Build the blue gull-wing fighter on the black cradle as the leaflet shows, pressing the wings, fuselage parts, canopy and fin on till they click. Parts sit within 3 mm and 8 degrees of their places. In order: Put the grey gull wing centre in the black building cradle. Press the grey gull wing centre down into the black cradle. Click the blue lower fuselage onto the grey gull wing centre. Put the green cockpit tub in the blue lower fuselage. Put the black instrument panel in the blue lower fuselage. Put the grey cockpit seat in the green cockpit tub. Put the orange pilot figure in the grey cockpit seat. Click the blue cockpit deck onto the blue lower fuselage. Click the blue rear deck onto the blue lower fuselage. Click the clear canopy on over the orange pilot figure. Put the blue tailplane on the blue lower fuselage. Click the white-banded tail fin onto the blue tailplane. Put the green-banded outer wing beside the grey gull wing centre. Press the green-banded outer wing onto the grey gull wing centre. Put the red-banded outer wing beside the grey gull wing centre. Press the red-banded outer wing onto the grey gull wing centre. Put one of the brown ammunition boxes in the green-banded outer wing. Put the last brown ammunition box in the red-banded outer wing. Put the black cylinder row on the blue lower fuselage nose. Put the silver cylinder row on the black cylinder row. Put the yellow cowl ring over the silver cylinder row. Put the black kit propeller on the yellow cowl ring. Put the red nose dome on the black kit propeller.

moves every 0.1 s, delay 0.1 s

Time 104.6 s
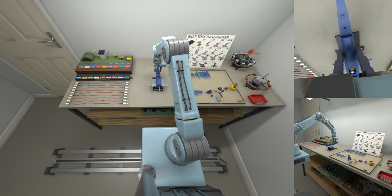C557 R528657421499600501600501500031e536564352

R499500500
hold
hold
hold
R500493500
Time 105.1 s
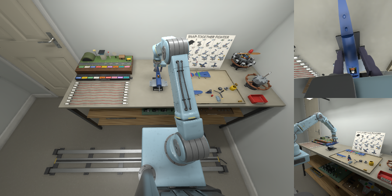C557 R528656421499600501600501500037e536564352

R501485500
R503476499
R507473497500500500496
R522481490
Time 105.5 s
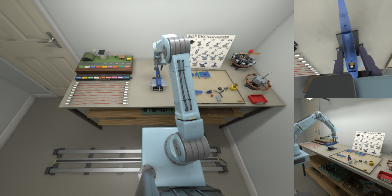C557 R529649421499600501600501500037e537559349

R538492482
R546501478
R547507477
R547510477
